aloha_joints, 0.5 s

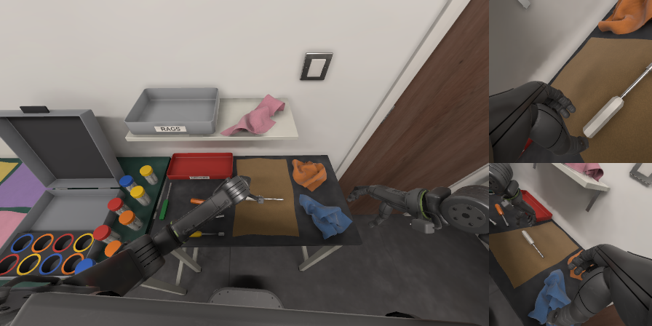R joints 107 103 -125 132 83 -41 9, 356 -304 243, -10 22 -97, 92 39 -1, 64, tips 13 1 104, 18 78 105, 3 78 105, -10 78 102, -24 79 90. L joints 22 14 -50 94 0 -70 45, 496 19 63, 0 0 -100, -99 13 0, 38, tips 13 -14 105, 18 -65 105, 4 -65 106, -11 -65 102, -24 -67 92. Torso joints 844. Base. Camera 129 1 708, 63 4 -78, 6 -100 0
[0.381, 0.239, -0.871, 1.633, -0.005, -1.217, 0.787, 0.48, 0.013, -0.014, 0.105, 0.018, -0.065, 0.105, 0.004, -0.065, 0.106, -0.011, -0.065, 0.102, -0.024, -0.067, 0.092, 1.870, 1.805, -2.176, 2.312, 1.451, -0.723, 0.153, 0.79, 0.013, 0.001, 0.104, 0.018, 0.078, 0.105, 0.003, 0.078, 0.105, -0.010, 0.078, 0.102, -0.024, 0.079, 0.090, 0.844, 0.000, 0.000, 0.000]

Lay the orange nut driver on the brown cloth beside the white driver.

[0.262, 0.613, -0.755, 1.834, 0.247, -1.052, 0.653, 0.48, 0.013, -0.013, 0.105, 0.018, -0.065, 0.105, 0.004, -0.065, 0.106, -0.010, -0.066, 0.102, -0.023, -0.067, 0.092, 1.871, 1.807, -2.174, 2.311, 1.455, -0.726, 0.150, 0.80, 0.013, 0.001, 0.104, 0.018, 0.078, 0.105, 0.003, 0.078, 0.105, -0.010, 0.079, 0.102, -0.024, 0.079, 0.090, 0.843, 0.000, 0.000, 0.000]
